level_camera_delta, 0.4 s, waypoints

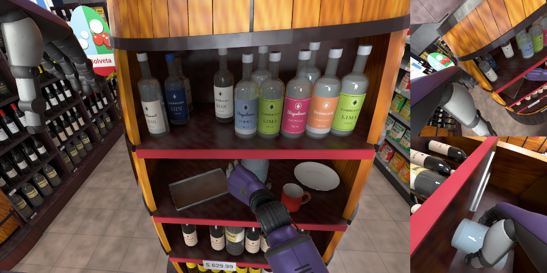R 165 701 716, 47 34 81, -87 0 50, 105, tips 27 15 218, 37 146 219, 7 145 220, -22 145 212, -48 148 191. L -323 164 445, -1 100 0, -10 0 -100, 168, tips 26 19 216, 37 -182 218, 7 -183 219, -22 -184 213, -49 -181 180. Camera 779, -4 54 84, 100 8 0

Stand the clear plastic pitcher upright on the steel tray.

R500480500500500500485t500514500i500492500m500497500r500498500l501500500 L500500500
